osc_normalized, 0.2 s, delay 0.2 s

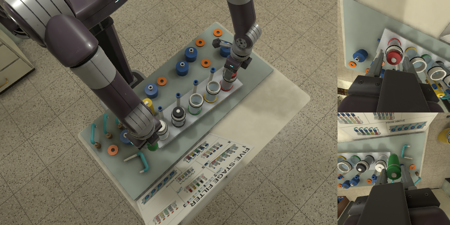R 529 -154 1110, 1 0 -100, 8 -100 0, 40. L 524 273 1015, 0 1 -100, 18 -98 -1, 55. Base. Camera 716 -197 1854, -27 19 -95, 67 74 -4

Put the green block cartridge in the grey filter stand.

[-0.019, 0.258, 0.067, -0.006, -0.006, 0.140, 0.99, -0.136, -0.071, 0.044, 0.000, 0.000, 0.000, -0.17, 0.000, 0.000, 0.000]
